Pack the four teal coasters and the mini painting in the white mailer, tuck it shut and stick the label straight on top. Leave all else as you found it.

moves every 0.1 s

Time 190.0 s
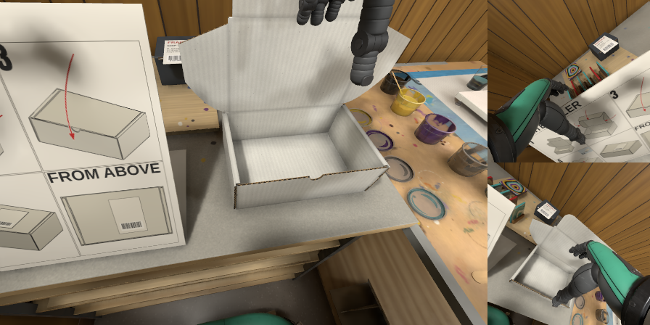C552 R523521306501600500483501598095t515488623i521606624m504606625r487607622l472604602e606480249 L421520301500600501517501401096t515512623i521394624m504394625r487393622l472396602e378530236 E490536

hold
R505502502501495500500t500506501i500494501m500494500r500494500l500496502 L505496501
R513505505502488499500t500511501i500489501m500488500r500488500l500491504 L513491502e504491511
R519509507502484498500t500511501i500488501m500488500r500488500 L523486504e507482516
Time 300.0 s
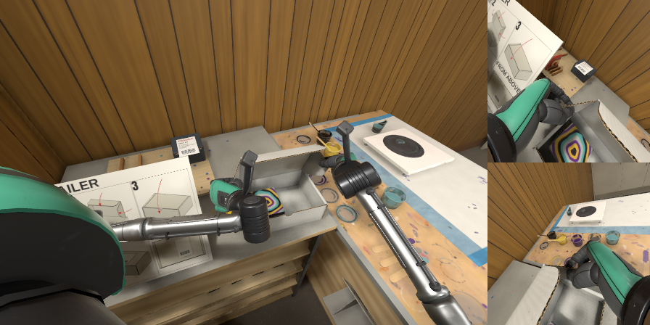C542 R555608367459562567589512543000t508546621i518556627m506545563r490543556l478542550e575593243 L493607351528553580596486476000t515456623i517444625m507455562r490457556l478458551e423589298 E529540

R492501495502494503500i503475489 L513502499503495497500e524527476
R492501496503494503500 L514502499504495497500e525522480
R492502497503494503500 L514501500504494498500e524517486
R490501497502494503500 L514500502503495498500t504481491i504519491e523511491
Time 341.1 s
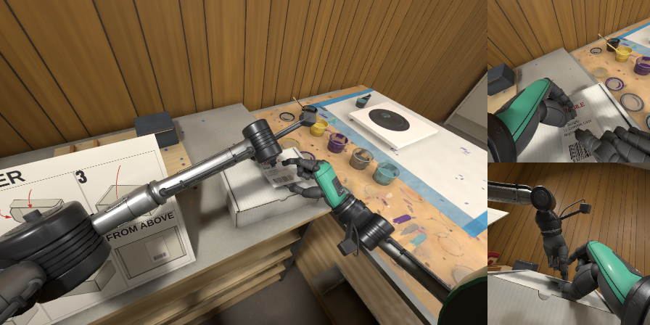C545 R530602339425538554488412545027t515515623i516571625m507543571r490541562l478540556e604587231 L522605357536592513534500406000t516463624i516444625m506456574r490460566l478460559e442571280 E487540

R500498501t501495500r500500502l500500502 Lt501485495i502511495m500500497r500500497l501500497
R500497501t501499500r500500502 Lt501481493i503516494m500500497
Rt501503500m499500501r500500502l500500502 Lt501483493i503515494m500500497r500500497l501500497
Rt501504501r500500502 Li502515493m500500497r500500497l500500498
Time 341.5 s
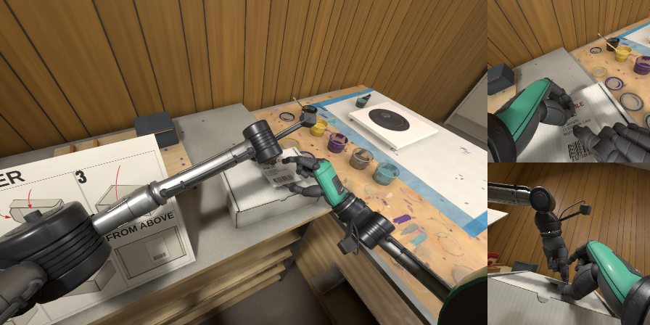C545 R530601339425538554488412545028t515514623i515572625m506543574r490540565l478540559e604587231 L522606357536593513534500406000t517457622i521448624m506456570r490460562l479460556e442571280 E487540

Rt501505501m500500501l501500501 Lt500485494i499513494m500500497r500500497l500500498
Rt501505501 Lt498506502i497495502m500500505r500500502l500501504
Rt501505501 Li499495502
Lr500500503l500500504
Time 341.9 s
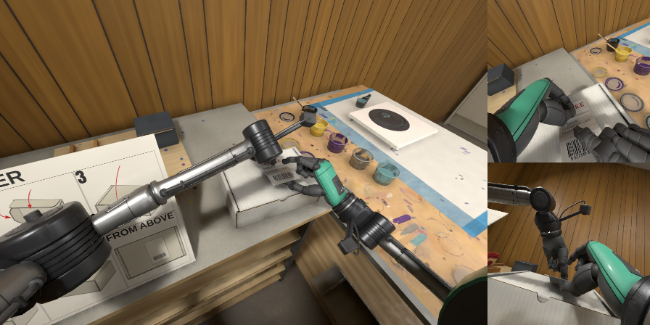C545 R530601339425538554488412545022t515520625i515572625m506543574r490540566l479540559e604587231 L522605357536592513534500406000t517459623i517447624m506456574r490460564l479461559e442571280 E487540

Rt501503500 Lt498505501r500500502
R499500501 Lt498506502i499495502r500500502
Li499494502
Lt498506502
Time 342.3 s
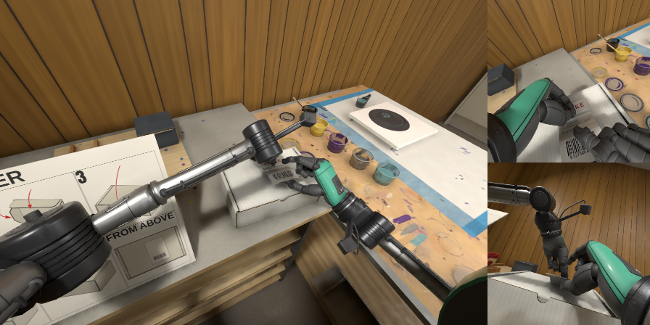C545 R530601339425538554488412545019t515523625i515572625m506543574r490540566l479540559e604587231 L522605357536592513534500406000t516460624i516446625m506456574r490460566l479461560e442571280 E487540

Lt497507502i499493502
Rt501499500 Li499493502
Lt497508501i499492502
R501500497 Lt496508501
R504500489t501499500 Lt496508501i498492502
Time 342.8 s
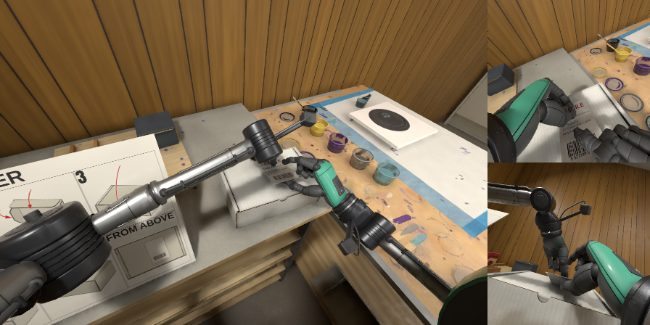C545 R530601338425538554488412545020t516522625i515572625m506543574r490540566l479540559e605587231 L522605357536592513534500406000t516463624i516444625m506456574r490460566l479461560e442571280 E487540

R507501480
R510502474t499500500e500491473
R510504474t499500500 Li498492502
R508505478
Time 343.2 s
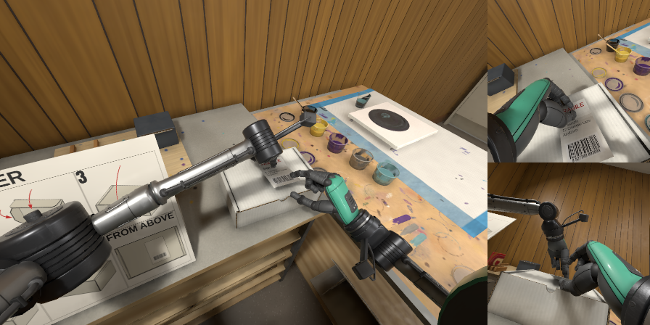C545 R534602328425538554488412545021t515521624i515572625m506543574r490540566l479540559e605583221 L522605357536592514534501406000t514465624i516444626m506456574r490460566l479461560e442571280 E487540

R505504485
Lt498503501i499493501
hold
R500500501 Lt498502501
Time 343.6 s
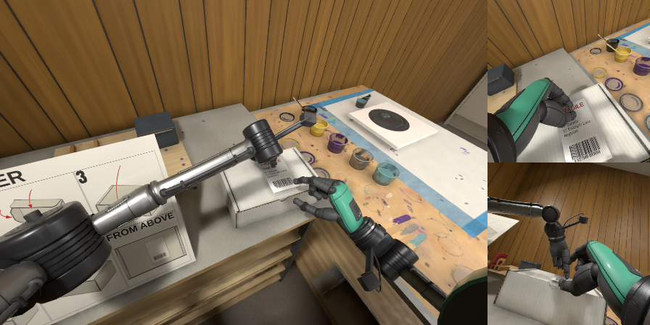C545 R535603325425538554488412545021t515521624i515572625m506543574r490540566l479540559e605582217 L522605357536592513534500406001t514465625i516442626m506456574r490460566l479461560e442571280 E487540

hold
R500502499501503498500t500505500i500495500
R500505497502507494500 Lt499502500
R500509494502511490500t500505500i500495500 Lt499501500i499496501
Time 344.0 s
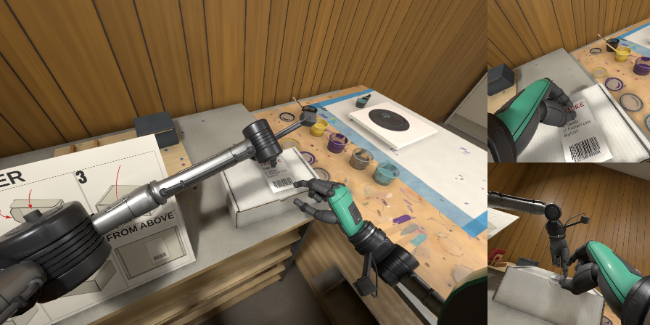C545 R535604324431541560486412544014t515526624i515568625m506543574r490540566l479540559e603582214 L522605357536592513534500406002t514465625i516441626m506456574r490460566l479461560e442571280 E487540

R500512493503513488500t500505500i500495500 Li499497501
R499514493503514487500t500502500i500498500 Lt499500500
R498518495503514487500t500507498i501492498m500500499r500500499l500500499 Li499497501
R499522498503512489500t500501499i500498499m499500500r500500501l500499500 Lt499499500
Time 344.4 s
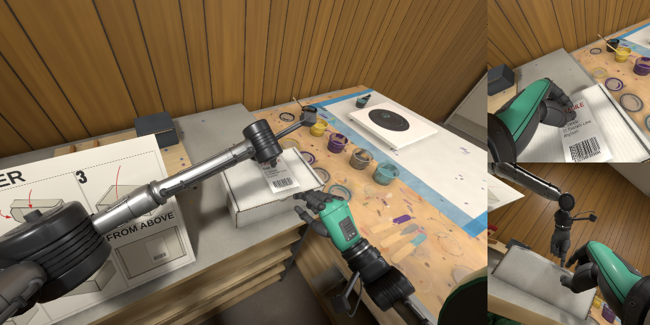C545 R536611322452549573478413544005t515532624i516561624m506543574r490540565l479540559e592584203 L522605357536592514534501406001t514465625i516442626m506456574r490460566l479461560e442571280 E487540

R499526501502508493500t500506498i501493498m500500499r500500499l500500499 Li499497501
R498525505501504496500t501511497i502489497m500500497r500500497l500500497 L500506498t499498500i499498501
R497520509t501514496i502487496l501500497 L501506494t500498499
R497513509t499494502i498507502m500500502r500500502l500500502 L503505489
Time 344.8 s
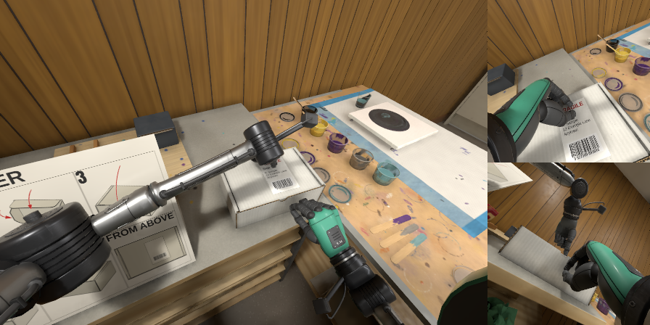C545 R535620323459550576476413544000t516540621i517552622m506543571r490540563l479539556e584589202 L522605356536592514534501406001t514463624i515438627m506456574r490460566l479461560e441571280 E487540

Rm500500502r500500502l500500502 L504506485i500501499
R499501501m500500502r500500502l500500502 L506506482t501500500i501504498
Ri499507502m500500501r500500501 L506506481i501505498
Ri499507502 L506506482i500505498e499503498
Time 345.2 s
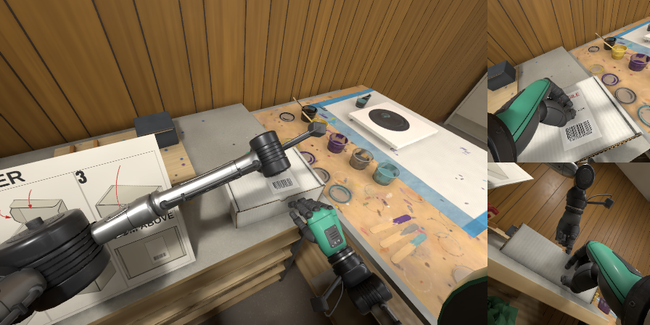C545 R534621324459550576476413544005t515531624i516559624m506543574r490540566l479539559e583590204 L525605349535592514534501406000t515462624i516441626m506456574r490460566l479461560e441574279 E487540

Ri499507502 L506505484i500504499
Ri499508502 L506504483
Ri498509502 L506504483t499502501
Ri498509502 L505504484
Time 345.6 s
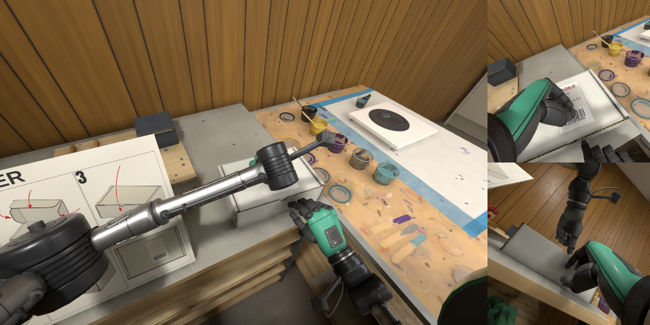C545 R535621324459550576476413544006t515530624i516560625m506543574r490540566l479539559e583590203 L527606342535592514535501406000t516461624i516444625m506456574r490460566l479461560e441575278 E487540

Ri498510502 L505503485t499503501
Ri498510502 L503503489
Ri498510502 Lt499504501
hold
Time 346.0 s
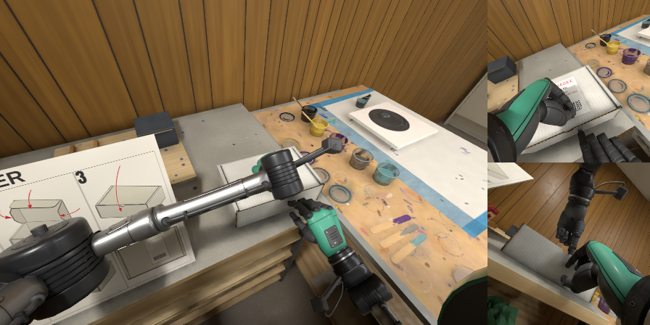C545 R534621324459550576476413544008t515530624i515563626m506543574r490540566l479539559e583590203 L528606339535593513534500406000t516461624i516444625m506456574r490460566l479461560e441576277 E487540

Ri499508501 Lt498505501i499499501
hold
Lt498505501
Li499498500
L500504500
Lt498503500i499497500
Ri499506500
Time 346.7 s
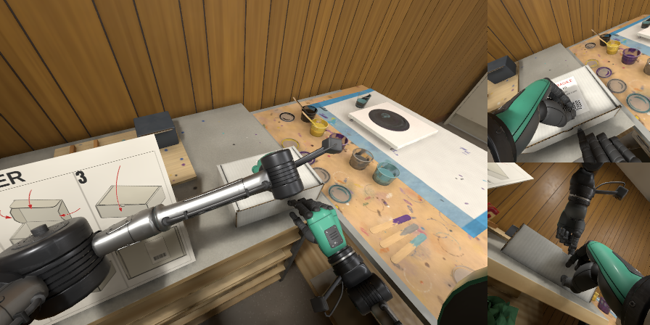C545 R535621324459550576476413544008t515530624i515565626m506543574r490540566l479539559e583590204 L529606339536593513534500406000t515463624i516444625m506456574r490460566l479461560e441576277 E487540

Li499498501
Ri499505501 L499505500
Ri499504501
Li499497501
Ri499503501
Lt499501501
Ri499503501 Li499496501
R502498498t500493500i499510500 L499500500t499507501i498490500
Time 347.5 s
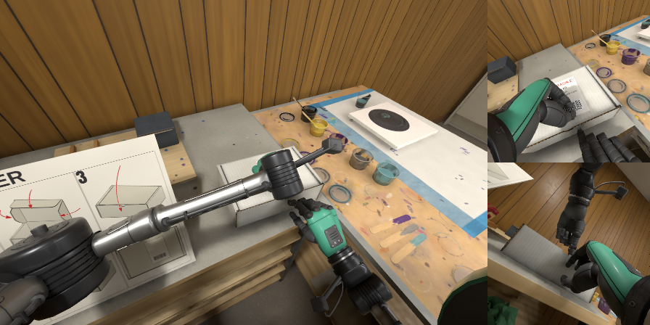C545 R534621324459550576476413544008t515530624i515565626m506543574r490540566l479539559e583590204 L529606339536592514534501406000t515464625i516444626m506456574r490460566l479461560e441576277 E487540

R506496493t500488500i499518499 L499492499t499515500i498483499
R509493487t501486500i500521499 L499480496t499522499i498476498
R511491482i500509499 L499469489t501517499i500482499
R511490481t500495500i501499500 L497467482t501508500i500493501
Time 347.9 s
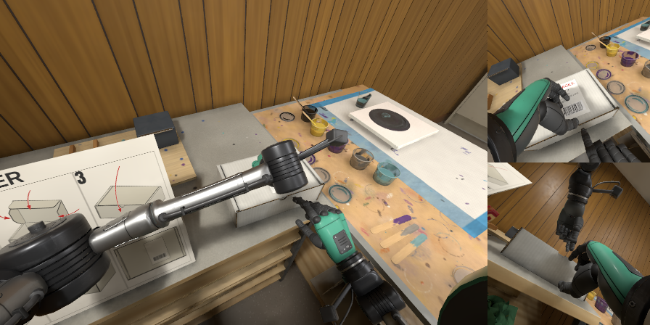C545 R538618319459550576476413544032t515516624i514585625m506543574r490540566l479539559e585585198 L528599336535593513534500406031t514484624i514420624m506456574r490460566l479461560e441575277 E487540

R510492484i501495500 L496471477i501500501e495494504
R506495490 L496479477
Ri500498500 L497486481
L498492487
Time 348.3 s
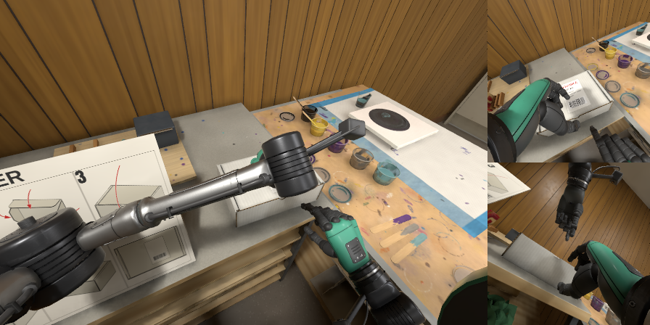C545 R541616314459550576476413544032t515514624i515580625m506543574r490540566l479539559e586581194 L527589327535593513535500406033t515486625i515420625m506456574r490460566l479461560e439573278 E487540

R500500500
L500499498
hold
hold
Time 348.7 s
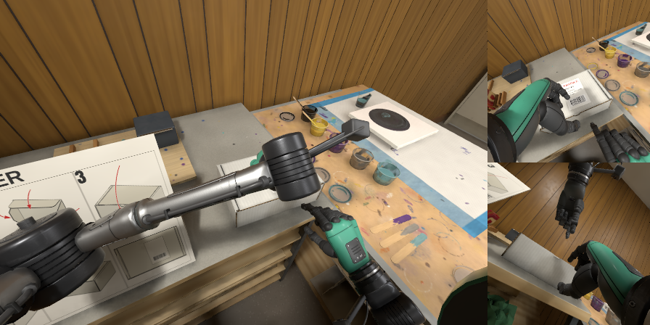C545 R541616314459550576476413544032t515514624i515579625m506543574r490540566l479539559e586581194 L527588326535593513534500406033t515486625i515420625m506456574r490460566l479461560e439573278 E487540

hold
hold
R501500499
hold
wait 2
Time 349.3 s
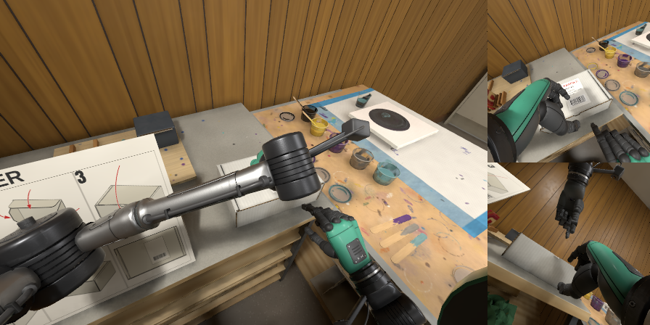C545 R541616314459550576476413544032t515514624i515579625m506543574r490540566l479539559e586580194 L527588326535593513534500406033t515486625i515420625m506456574r490460566l479461560e439573278 E487540

hold
hold
hold
hold
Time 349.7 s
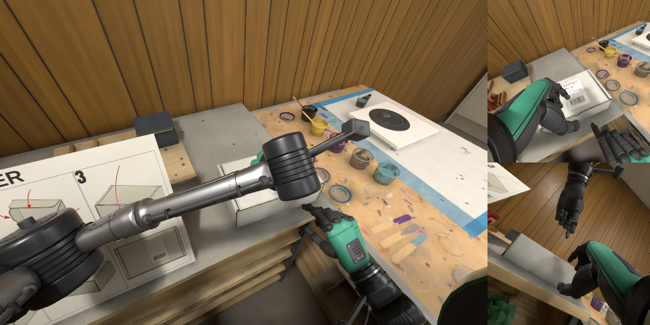C545 R541616314459550576476413544032t515514624i515579625m506543574r490540566l479539559e586580194 L527588326535593513534500406033t515486625i515420625m506456574r490460566l479461560e439573278 E487540

hold
